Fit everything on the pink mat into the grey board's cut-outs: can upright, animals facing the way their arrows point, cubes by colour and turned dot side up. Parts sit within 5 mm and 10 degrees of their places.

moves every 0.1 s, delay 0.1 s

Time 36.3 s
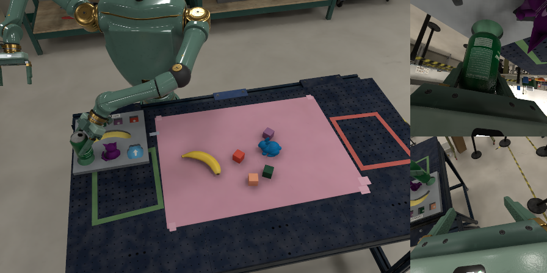C551 R294751526502568427400500497110e306689632 L372770454441562448566500424065e472726509

L499507498
L497509498
L498510498
L499511499
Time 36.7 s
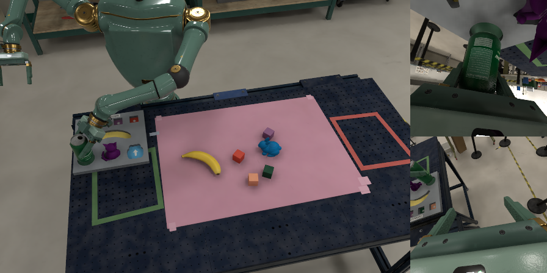C551 R294751526502568427400500497110e306689632 L371773453441562449565500424065e470729510

L500511499
L500509500
L500506500
L500504500
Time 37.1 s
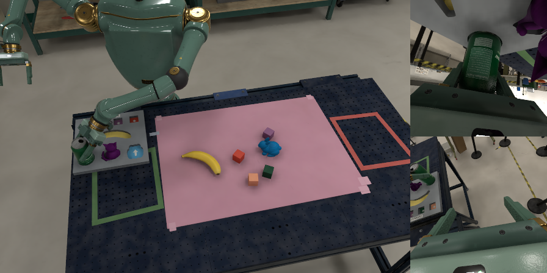C551 R294751526502568427400500497110e306689632 L371777453441562448566500425065e469731510

hold
hold
hold
L500500500
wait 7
L500500500500500500518
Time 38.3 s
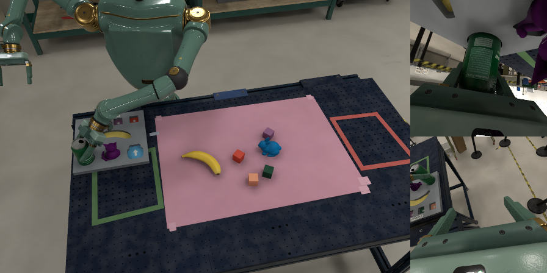C551 R294751526502568427400500497110e306689632 L371777452441562448566500424065e469731510

hold
hold
hold
L501498501
L502494502
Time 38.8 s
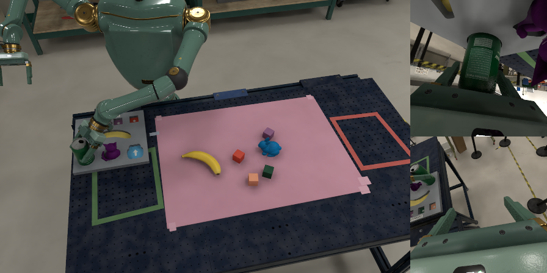C551 R294751526502568427400500497110e306689632 L371778452441562448566500424083e469731510

L504488504
L507478506
L510469507
L512466509501499500500
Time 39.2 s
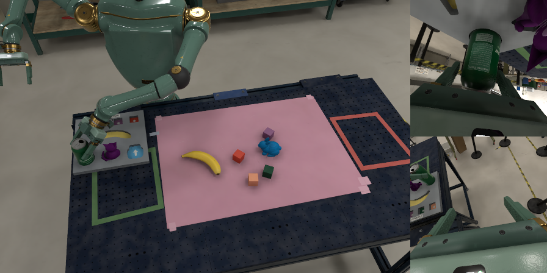C551 R294751526502568427400500497110e306689632 L373771454441562448566500425083e474726508

L516468509502498502500
L523475508504495504500
L530483508507492507500
L535490507509489509500
